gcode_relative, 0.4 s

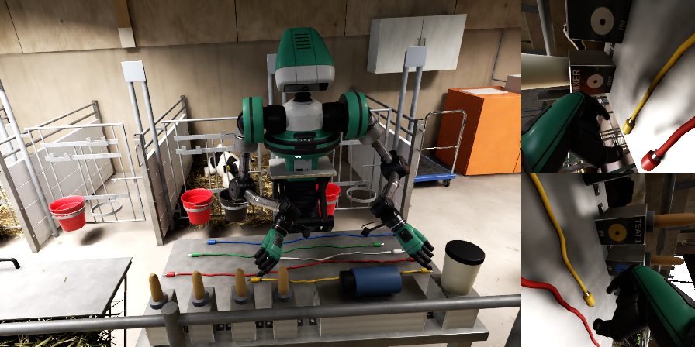R 444 -207 53, 2 -68 -73, 100 2 0, 30, tips 15 15 125, 15 77 125, 6 44 74, -10 40 66, -22 39 60. L 446 356 51, 1 69 -73, -100 2 0, 30, tips 15 -15 125, 15 -77 125, 6 -44 74, -10 -40 66, -22 -39 59. Base. Camera 1268 -178 771, -91 -1 -41, 2 100 -5

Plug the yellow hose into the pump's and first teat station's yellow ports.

T1 G91 G1 X-0.8 Y-1.0 Z-2.4 A0.8 B0.1 C-0.9 S30.0
T2 G91 G1 X0.0 Y-0.6 Z-0.3 A-0.4 B0.1 C0.4 S30.0
